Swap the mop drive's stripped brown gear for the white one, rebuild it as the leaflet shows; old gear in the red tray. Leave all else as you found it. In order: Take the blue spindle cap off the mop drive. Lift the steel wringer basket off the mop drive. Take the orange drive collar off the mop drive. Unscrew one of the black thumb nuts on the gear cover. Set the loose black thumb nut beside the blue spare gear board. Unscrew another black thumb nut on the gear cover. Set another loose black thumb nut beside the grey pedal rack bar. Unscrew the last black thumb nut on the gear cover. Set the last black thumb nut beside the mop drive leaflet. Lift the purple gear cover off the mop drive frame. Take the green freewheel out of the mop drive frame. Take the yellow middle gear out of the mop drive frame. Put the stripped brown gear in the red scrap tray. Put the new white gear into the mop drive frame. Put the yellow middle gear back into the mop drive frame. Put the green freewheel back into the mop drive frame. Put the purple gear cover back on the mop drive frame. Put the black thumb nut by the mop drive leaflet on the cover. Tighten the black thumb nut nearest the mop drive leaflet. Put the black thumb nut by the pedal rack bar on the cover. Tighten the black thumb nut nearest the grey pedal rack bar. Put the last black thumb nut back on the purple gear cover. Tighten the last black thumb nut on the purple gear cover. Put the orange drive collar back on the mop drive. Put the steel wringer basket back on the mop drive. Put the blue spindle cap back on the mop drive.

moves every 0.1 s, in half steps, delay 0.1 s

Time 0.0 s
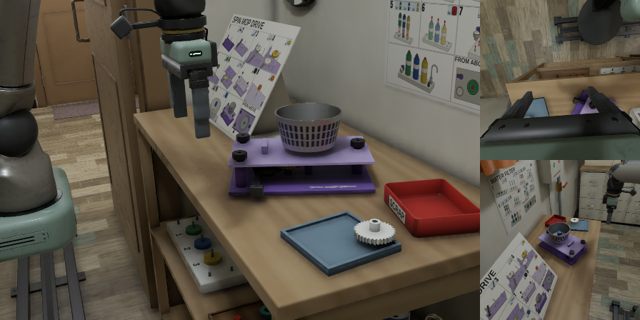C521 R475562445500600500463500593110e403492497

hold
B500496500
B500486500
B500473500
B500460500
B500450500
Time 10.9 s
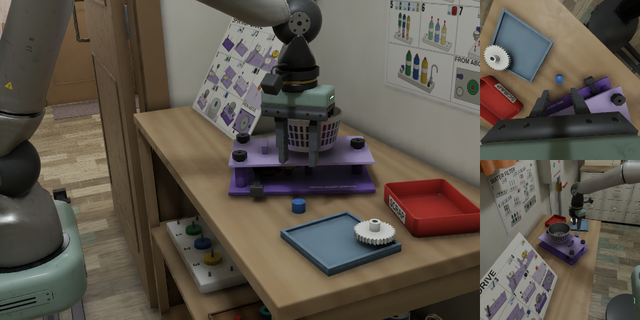C521 R518582460500600501410500544042e432494458

R517428568
R519436578
R519446582
R519458582
R517482570
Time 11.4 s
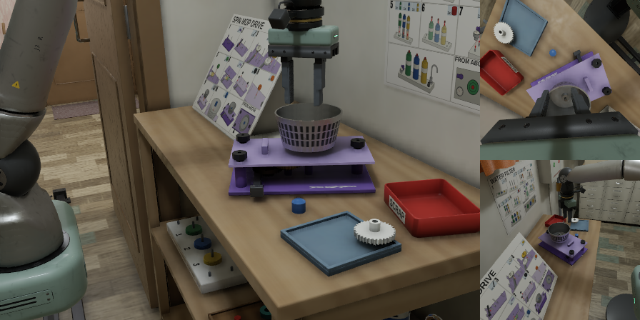C521 R522562479500600500410500544042e434494463

R514514552
R508534533
R505542515
R501534506
R500518502
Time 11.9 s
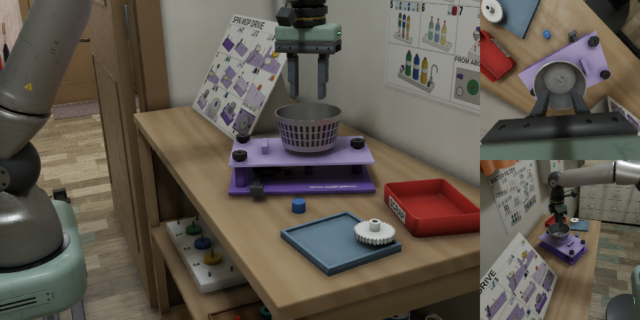C521 R525566492500600500410500544042e439497467

hold
hold
hold
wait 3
R500524500
R500552500
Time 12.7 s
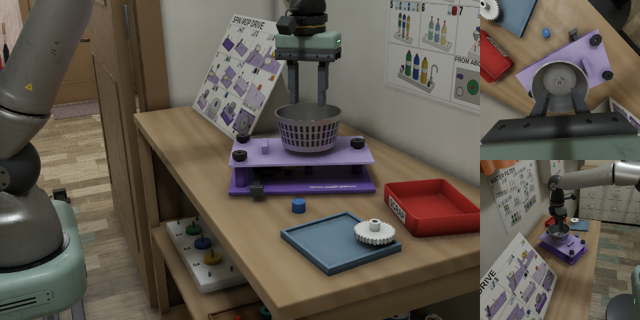C521 R525570492500600501410500544042e440498467

R500568500
R500568500
R500552500
R500532500
R500514500
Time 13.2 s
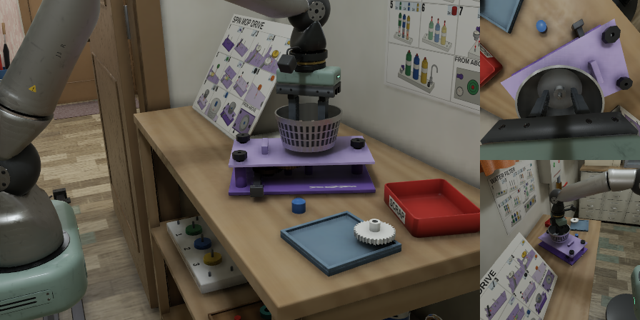C521 R525585492500600501410499544042e442499468

hold
hold
R500498500500500500460
R500498500500500500460
R500500500500500500469
hold
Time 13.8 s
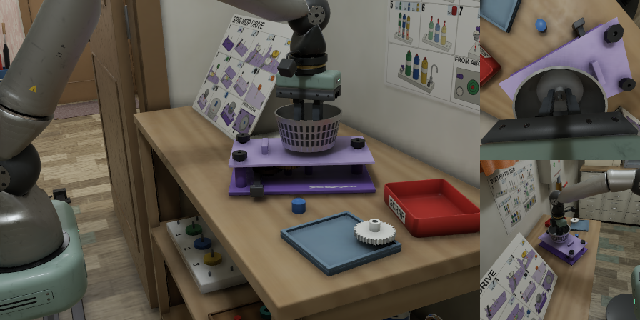C521 R525586492500600501410499544022e443500468

R500496500
R500474500
R500450500
R500434500
R501430504
R506452523
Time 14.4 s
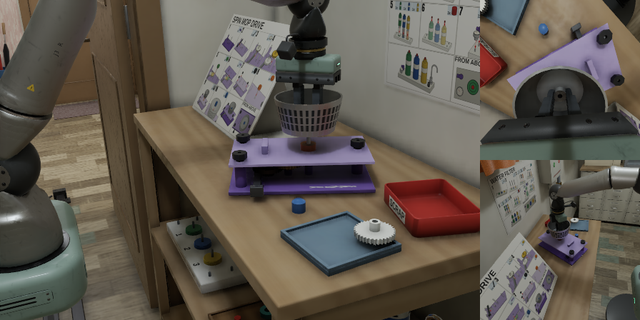C521 R525576492500600500410500544022e441498467

R515482546
R524510573
R527524593
R529532602
R529536600
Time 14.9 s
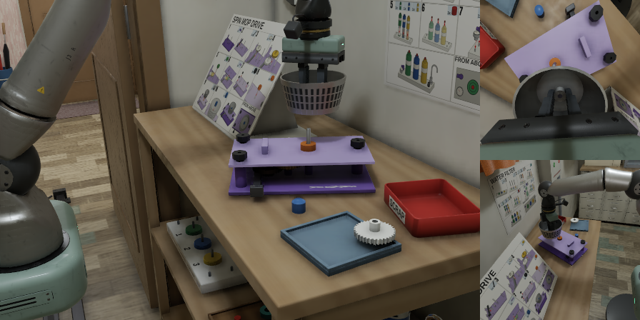C521 R531574510499600500410499544022e450506477

R528544595500500498500
R526556585
R519572559
R511584535
R505584515
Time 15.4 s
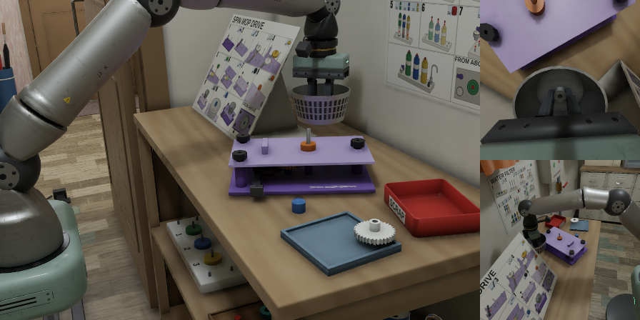C521 R537587531500600500410500544022e459517487

R501574504
R500552498
R500528498
R500510500
hold
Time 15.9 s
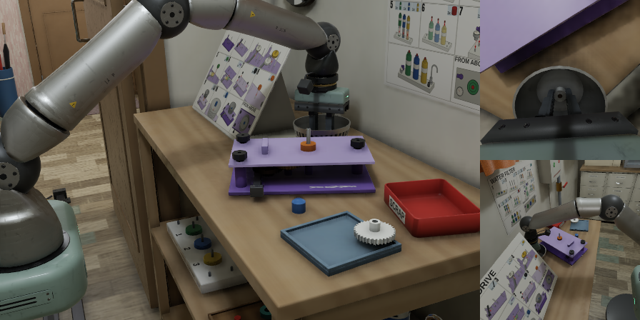C521 R538604533500600500410500544022e462522489

hold
R500502500500500500520
hold
hold
hold
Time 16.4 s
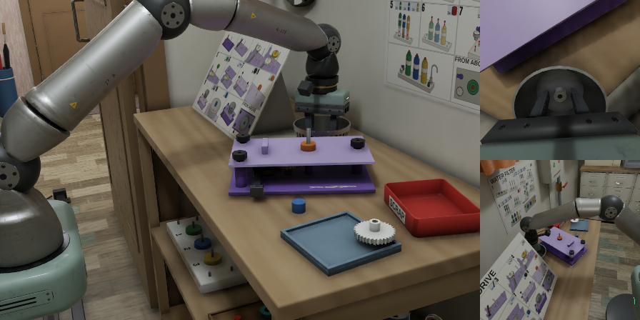C521 R538605533500600500410500544042e462522489

R500486500
R500464500
R498442500
R500424500
R497424493
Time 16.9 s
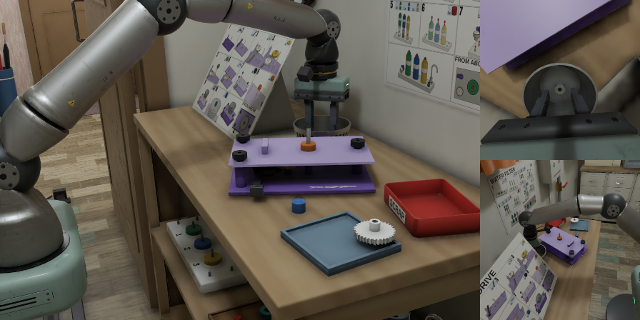C521 R537595533500600500410500544042e461520489

R494438479
R487454454500500500504
R478464425
R473472407
R472480402
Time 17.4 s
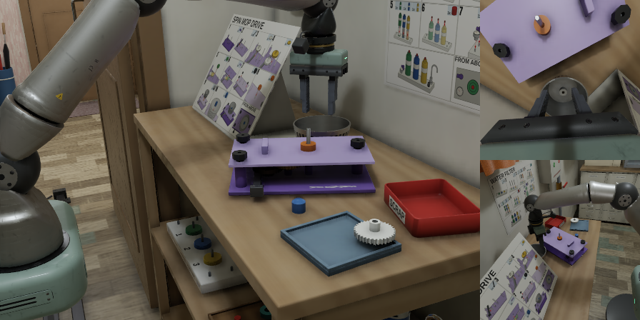C521 R533580518500600500410500544046e452508479

R471486402
R472486404
R474488415
R480490437
R489494463
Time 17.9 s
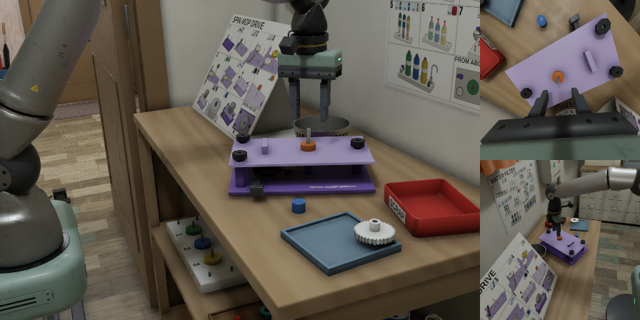C521 R526577495500600500410500544046e443500469

R497498484
R500500498
hold
hold
hold
R500500500
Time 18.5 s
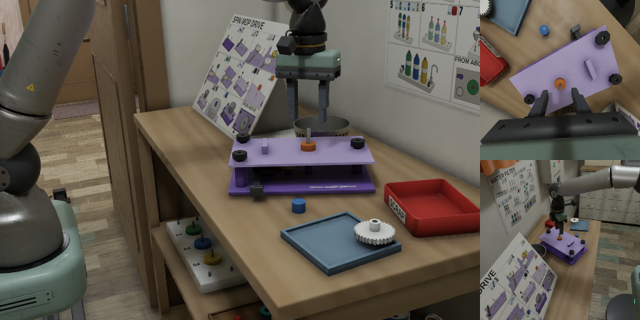C521 R525576492500600500410500544046e441498467

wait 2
R500520500
R498540500
R500550500
R500550500
R500540500
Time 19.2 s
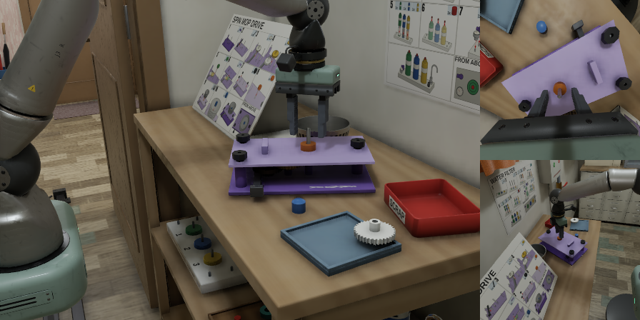C521 R525585492500600500410500544046e442499468

R500524500
R500510500
hold
hold
R500500500500500500460
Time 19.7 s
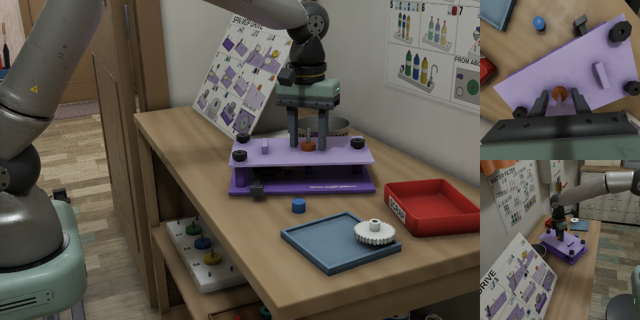C521 R525590492500600500410500544046e444500468

R500500500500500500460
R500500500500500500472
hold
R500496500
R500478500
R500456500
